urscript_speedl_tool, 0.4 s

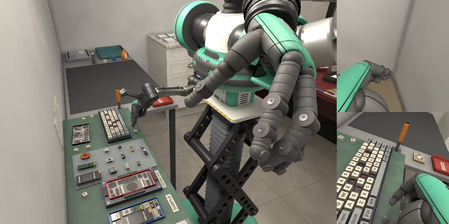R -174 569 921, -29 95 -8, -23 1 97, 13, tips 15 26 124, 16 66 125, 6 43 74, -10 40 66, -21 39 60. L 53 126 205, -65 68 -34, -42 5 91, 96, tips 15 12 123, 21 -106 124, 4 -106 125, -13 -107 122, -28 -104 102. Base. Camera 626, -1 49 87, 100 2 0

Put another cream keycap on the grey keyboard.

speedl(in_tool([-0.034, -0.027, 0.020, -0.06, 0.15, 0.07]), a=5) # right
rq_move(216) # right
set_thumb([0.001, -0.004, 0.001]) # right
set_index([0.000, 0.005, 0.001]) # right
set_middle([0.000, 0.000, 0.000]) # right
set_ring([0.000, 0.000, 0.000]) # right
set_little([0.000, 0.000, 0.000]) # right
speedl(in_tool([0.000, 0.000, 0.000, 0.00, 0.00, 0.00]), a=5) # left
rq_move(0) # left
set_thumb([0.000, 0.000, 0.000]) # left
set_index([0.000, 0.000, 0.000]) # left
set_middle([0.000, 0.000, 0.000]) # left
set_ring([0.000, 0.000, 0.000]) # left
set_little([0.000, 0.000, 0.000]) # left
set_base([0.000, 0.000, 0.000])
